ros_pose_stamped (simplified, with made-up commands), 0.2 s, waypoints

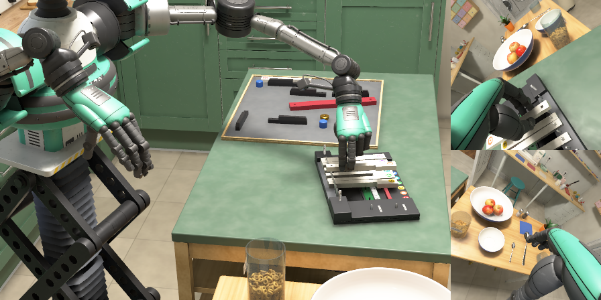R 403 -332 339, 1 0 -100, 100 1 1, 96, tips 15 -12 123, 21 106 124, 4 106 125, -13 107 122, -28 104 102. L 610 242 85, 3 -3 -100, -45 89 -4, 8, tips 15 -35 124, 23 -58 125, 6 -59 125, -10 -42 56, -22 -42 51. Base. Camera 1086 -1215 915, -42 78 -46, 89 45 -4
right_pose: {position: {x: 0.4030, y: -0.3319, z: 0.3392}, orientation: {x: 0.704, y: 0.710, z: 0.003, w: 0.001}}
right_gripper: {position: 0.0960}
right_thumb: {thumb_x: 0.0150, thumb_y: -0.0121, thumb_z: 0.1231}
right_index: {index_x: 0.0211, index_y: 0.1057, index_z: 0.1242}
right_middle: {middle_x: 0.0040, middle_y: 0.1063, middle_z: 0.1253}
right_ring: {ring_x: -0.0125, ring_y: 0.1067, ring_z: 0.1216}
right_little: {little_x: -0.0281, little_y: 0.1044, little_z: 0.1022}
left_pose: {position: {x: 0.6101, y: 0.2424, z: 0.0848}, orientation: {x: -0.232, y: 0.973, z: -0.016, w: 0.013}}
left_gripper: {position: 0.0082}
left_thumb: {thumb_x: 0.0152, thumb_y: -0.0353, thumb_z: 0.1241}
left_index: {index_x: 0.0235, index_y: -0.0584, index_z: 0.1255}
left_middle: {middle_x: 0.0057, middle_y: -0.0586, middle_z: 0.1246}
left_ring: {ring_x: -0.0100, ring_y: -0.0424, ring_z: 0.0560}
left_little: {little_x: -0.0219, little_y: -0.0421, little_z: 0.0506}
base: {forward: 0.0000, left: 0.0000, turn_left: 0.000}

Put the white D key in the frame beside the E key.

right_pose: {position: {x: 0.4025, y: -0.3318, z: 0.3390}, orientation: {x: 0.704, y: 0.710, z: 0.003, w: 0.001}}
right_thumb: {thumb_x: 0.0149, thumb_y: -0.0120, thumb_z: 0.1231}
left_pose: {position: {x: 0.6267, y: 0.2279, z: 0.0714}, orientation: {x: -0.236, y: 0.972, z: -0.015, w: 0.017}}
left_gripper: {position: 0.0000}
left_thumb: {thumb_x: 0.0172, thumb_y: -0.0520, thumb_z: 0.1182}
left_index: {index_x: 0.0219, index_y: -0.0493, index_z: 0.1224}
left_middle: {middle_x: 0.0054, middle_y: -0.0520, middle_z: 0.1221}
left_ring: {ring_x: -0.0105, ring_y: -0.0419, ring_z: 0.0567}
left_little: {little_x: -0.0213, little_y: -0.0413, little_z: 0.0509}
base: {forward: 0.0000, left: -0.0001, turn_left: 0.000}
